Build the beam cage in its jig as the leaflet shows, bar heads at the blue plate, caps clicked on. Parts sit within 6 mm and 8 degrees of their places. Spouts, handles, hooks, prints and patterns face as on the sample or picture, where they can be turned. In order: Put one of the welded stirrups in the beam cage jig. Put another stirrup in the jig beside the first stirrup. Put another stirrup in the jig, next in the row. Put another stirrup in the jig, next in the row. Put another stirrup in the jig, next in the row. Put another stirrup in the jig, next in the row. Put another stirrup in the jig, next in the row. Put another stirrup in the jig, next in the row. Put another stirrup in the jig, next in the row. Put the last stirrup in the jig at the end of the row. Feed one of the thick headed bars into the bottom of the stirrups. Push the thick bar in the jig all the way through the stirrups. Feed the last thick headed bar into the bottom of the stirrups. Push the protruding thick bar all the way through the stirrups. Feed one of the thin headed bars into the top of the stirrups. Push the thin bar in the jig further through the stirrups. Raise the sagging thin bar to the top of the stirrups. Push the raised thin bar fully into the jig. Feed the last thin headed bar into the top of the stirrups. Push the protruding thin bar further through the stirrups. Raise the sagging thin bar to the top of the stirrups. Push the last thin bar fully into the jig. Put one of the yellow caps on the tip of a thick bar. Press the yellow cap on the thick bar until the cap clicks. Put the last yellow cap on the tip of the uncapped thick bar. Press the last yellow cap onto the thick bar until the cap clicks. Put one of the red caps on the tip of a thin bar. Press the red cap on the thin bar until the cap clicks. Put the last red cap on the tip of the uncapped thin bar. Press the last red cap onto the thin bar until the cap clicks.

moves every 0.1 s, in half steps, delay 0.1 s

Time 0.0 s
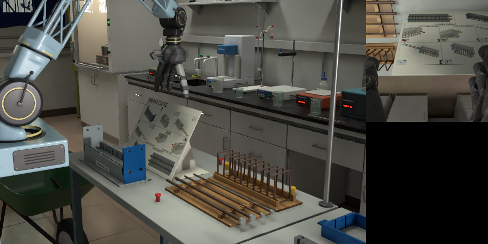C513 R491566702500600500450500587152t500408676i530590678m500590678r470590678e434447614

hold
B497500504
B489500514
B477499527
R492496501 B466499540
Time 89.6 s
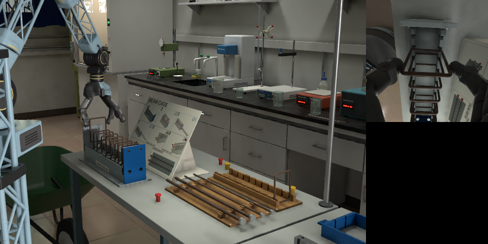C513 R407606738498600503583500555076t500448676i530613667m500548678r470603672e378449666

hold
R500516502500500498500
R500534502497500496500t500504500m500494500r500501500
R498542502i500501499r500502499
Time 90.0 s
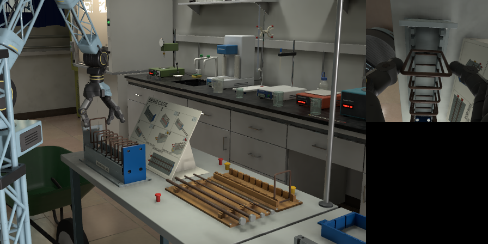C513 R407609738499600503583500555076t500448676i530613667m500548678r470603672e378451668

R500538502t500503500i500502498m500495500r500503498
R502536500i500503498r500504497
R500532500i500505496r500504497
R498520500r500504498
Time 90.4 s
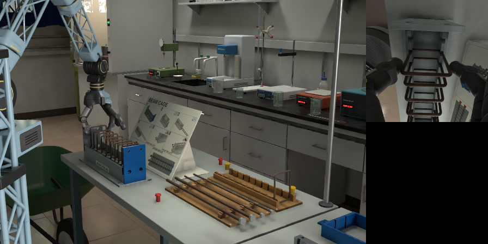C513 R408617738499600502583500555076t500448676i530611668m500548678r470607670e380455674

Ri500505496r500503498
Rr500503499
Rr500502499
Rt500502500i500504497m500497500
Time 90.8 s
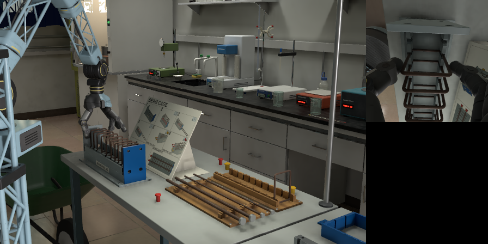C513 R407619738499600502583500555076t500448676i530613667m500548678r470612667e380456674

Rt500501500i500501499m500499500r500498501
R500500500t500499500i500499500m500501500
Ri500499501
R500496500t500499500m500501500
R500476500t500498500m500501500
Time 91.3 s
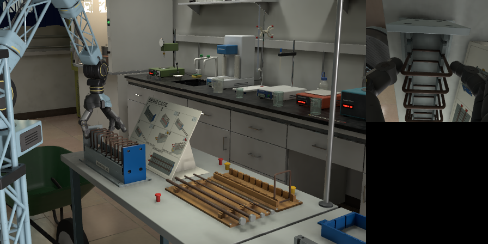C513 R407619738499600502583499555078t500448676i530609669m500549678r470610668e380456674

R502452498t500496500m500503500
R510424490t500494500i500506496m500506500r500505497
R527408481t500496500i500507494r500509493
R553410464i500510492r500511492
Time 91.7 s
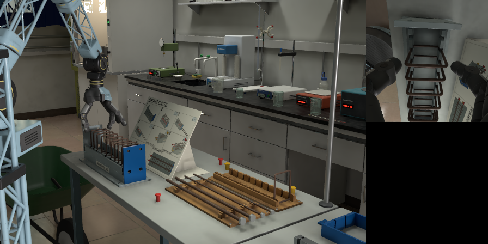C513 R409606737500600502583499555086t500444676i530614666m500553678r470613666e377448664

R576422446i500509493r500509493
R592436437i500507494r500506495
R598446432498500500500r500503497
R599456431
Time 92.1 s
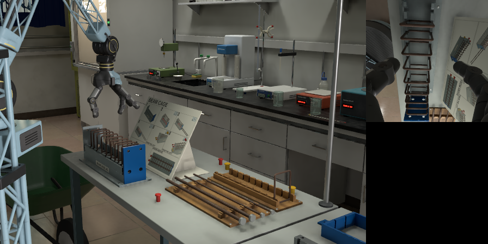C513 R426590725499600502583499555089t500443676i530622659m500555678r470622659e380442651

R601464429i500503497r500504496
R603472427e534496463
R607476426
R607480426
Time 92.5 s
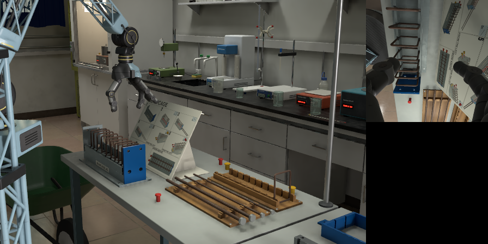C513 R445583712499600502583500555089t500443676i530622659m500555678r470621660e384441644

R605486428i500504496
R605490428
R607494428
R607496426
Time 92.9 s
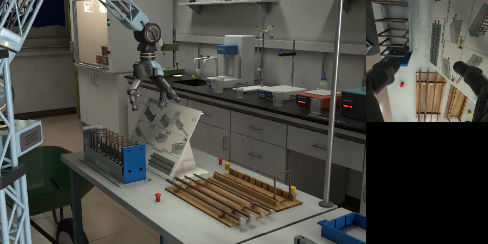C513 R468580696499600502583500556089t500443676i530622659m500555678r470622660e393442639

R605500426
R605504426498500498500
R607506426
R607508426
